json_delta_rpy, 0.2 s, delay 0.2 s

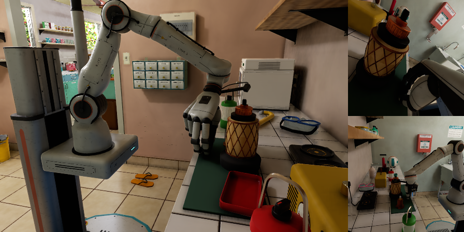R 534 -29 32, 0 -2 -100, -33 -94 2, 27, tips 21 42 176, 35 91 178, 9 90 177, -14 61 79, -31 59 72. Base. Camera 600 -743 342, -24 93 -27, 97 24 -1

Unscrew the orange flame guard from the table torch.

{"arm": {"position": {"x": -0.1, "y": 0.3, "z": 0.5}, "grip": 0.26, "index": {"index_x": -1.0, "index_y": 0.2, "index_z": 0.0}, "ring": {"ring_x": 0.1, "ring_y": -1.0, "ring_z": 2.8}, "little": {"little_x": 0.4, "little_y": -1.2, "little_z": 3.2}}}
